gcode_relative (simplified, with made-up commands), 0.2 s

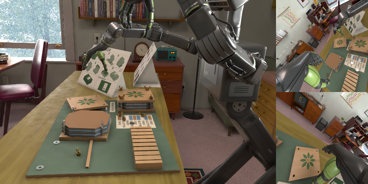R 639 -205 219, 0 -1 -100, 98 -19 0, 96, tips 15 -12 123, 21 106 124, 4 106 125, -13 107 122, -28 104 102. L 457 204 461, 0 0 -100, -83 56 0, 59, tips 15 -10 125, 21 -84 125, 4 -84 125, -12 -85 122, -27 -87 109. Base. Camera 547 1094 508, -10 -95 -31, -99 10 2

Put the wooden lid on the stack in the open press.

T1 G91 G1 X1.8 Y-0.2 Z-1.3
T2 G91 G1 X2.3 Y-0.3 Z-0.8 A0.0 B0.0 C0.0 S59.3
